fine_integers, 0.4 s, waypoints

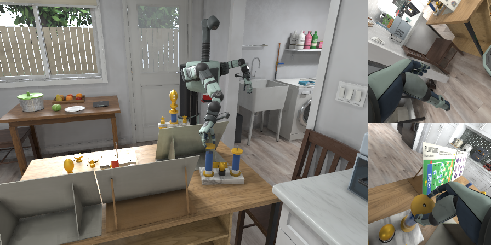R 559 -614 989, 35 -7 -93, -17 -99 1, 33, tips 13 7 105, 13 68 105, 5 38 53, -8 35 47. L 218 400 1048, 0 1 -100, -77 64 0, 81, tips 13 10 103, 18 -89 104, 3 -90 105, -11 -90 102. Base. Camera 1195 -1517 1507, -63 70 -34, 74 67 1
55901,-61350,98906,30375,-2514,5595,3326,1299,736,10454,1277,6833,10513,548,3810,5288,-848,3519,4744,21792,40033,104785,-13347,28348,106,8060,1262,1031,10331,1773,-8902,10426,337,-8951,10525,-1055,-9012,10209,0,0,0

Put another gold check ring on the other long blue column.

55901,-61350,96706,30361,-2495,5368,1798,1338,2038,10351,1373,5592,10383,550,3813,5280,-846,3472,4811,21696,39964,104750,-13348,28346,93,8060,1262,1029,10332,1773,-8900,10427,337,-8949,10526,-1055,-9013,10209,8,21,1
